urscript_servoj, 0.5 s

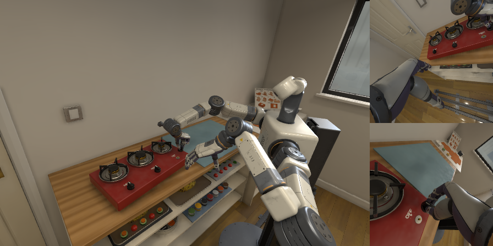R joints 101 -5 -115 54 106 -116 165, 572 -48 136, -3 -5 -100, -39 -92 6, 8, tips 15 35 124, 23 57 125, 7 58 125, -10 43 56, -22 42 51. L joints 103 82 -67 136 87 -92 53, 400 301 291, 0 0 -100, -100 0 0, 96, tips 15 12 123, 21 -106 124, 4 -106 125, -13 -107 122, -28 -104 102. Torso joints 692. Base. Camera 367 896 754, 18 -89 -42, -97 -22 6
servoj([1.7685, -0.0882, -2.0072, 0.9385, 1.8427, -2.0210, 2.8853]) # right
rq_move(235) # right
set_thumb([0.015, 0.035, 0.124]) # right
set_index([0.023, 0.057, 0.125]) # right
set_middle([0.007, 0.058, 0.125]) # right
set_ring([-0.010, 0.043, 0.056]) # right
set_little([-0.022, 0.042, 0.051]) # right
servoj([1.7961, 1.4276, -1.1735, 2.3652, 1.5158, -1.6004, 0.9265]) # left
rq_move(0) # left
set_thumb([0.015, 0.012, 0.123]) # left
set_index([0.021, -0.106, 0.124]) # left
set_middle([0.004, -0.106, 0.125]) # left
set_ring([-0.013, -0.107, 0.122]) # left
set_little([-0.028, -0.104, 0.102]) # left
set_torso([0.692])
set_base([0.000, 0.000, 0.0000])

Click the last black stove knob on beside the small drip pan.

servoj([1.7397, -0.2423, -2.1224, 0.7059, 1.9539, -2.0069, 2.8525]) # right
rq_move(255) # right
set_thumb([0.018, 0.058, 0.115]) # right
set_index([0.021, 0.045, 0.120]) # right
set_middle([0.006, 0.047, 0.120]) # right
set_ring([-0.011, 0.043, 0.056]) # right
set_little([-0.021, 0.041, 0.052]) # right
servoj([1.7959, 1.4283, -1.1734, 2.3651, 1.5161, -1.5989, 0.9261]) # left
set_base([0.000, 0.000, -0.0001])
